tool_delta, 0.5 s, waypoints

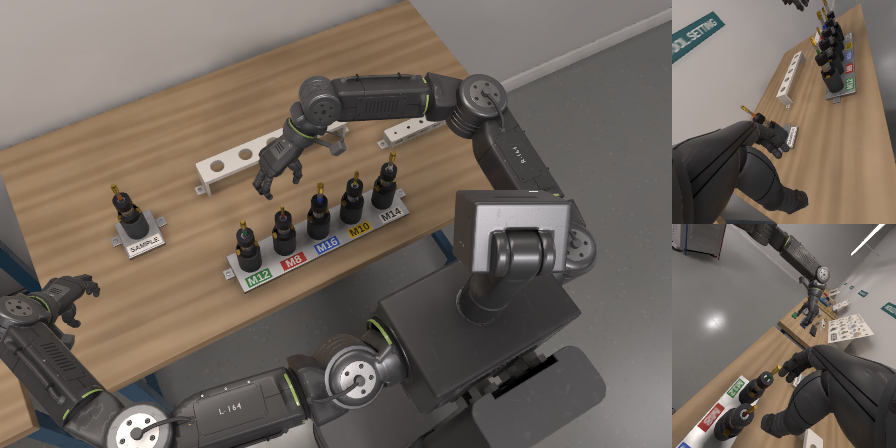R -58 998 589, 4 100 -8, -86 -1 -51, 49, tips 12 9 105, 20 70 106, 5 71 105, -8 34 55, -18 32 50. L -426 1082 363, 0 100 0, -28 0 -96, 51, tips 13 -8 105, 20 -71 105, 5 -71 106, -8 -34 56, -18 -33 50. Base. Camera 1284, 4 89 45, 100 -5 0

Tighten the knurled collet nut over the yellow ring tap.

R504366515502516495497t500501500i500499500m500498500r500500500l500500500 L500500500500500500501t500500500i500500500m500500500r500500500l500500499 B500500500
